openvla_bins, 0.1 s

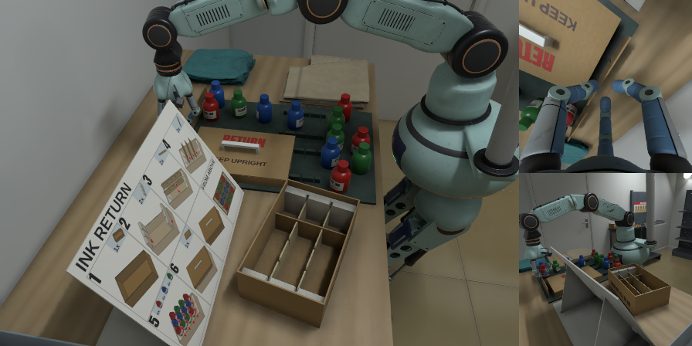R -210 -132 1040, 1 73 69, -98 -11 13, 23, tips 0 -19 147, 17 10 146, -17 10 147. Base. Camera 732, -1 -72 -69

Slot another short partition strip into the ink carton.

128 135 135 128 128 128 38 128 130 128 127 127 128 130 127 128 128 128 128
